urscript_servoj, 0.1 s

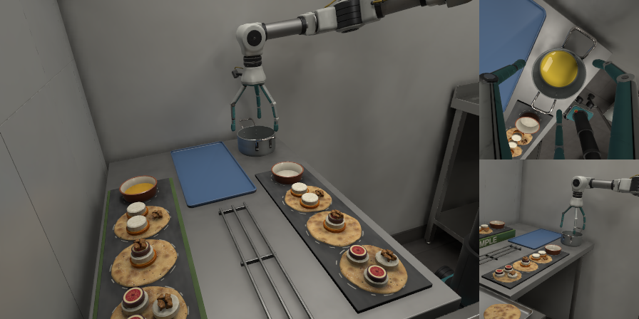R joints 61 59 -60 55 -105 86 -5, 580 -539 101, 0 0 -100, -100 4 0, 156, tips 0 -84 199, 73 42 200, -73 42 200. Torso joints 531. Base. Camera 996 431 499, -30 -84 -45, -93 37 -7
servoj([1.0721, 1.0337, -1.0392, 0.9519, -1.8304, 1.5014, -0.0955])
rq_move(28)
set_thumb([0.000, -0.084, 0.199])
set_index([0.073, 0.042, 0.200])
set_middle([-0.073, 0.042, 0.200])
set_torso([0.531])
set_base([0.000, 0.000, 0.0000])

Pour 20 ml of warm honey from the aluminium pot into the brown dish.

servoj([1.0443, 1.0052, -1.0435, 0.8989, -1.8332, 1.4554, -0.1200])
set_index([0.073, 0.043, 0.200])
set_middle([-0.073, 0.043, 0.200])
set_base([0.000, 0.000, -0.0002])
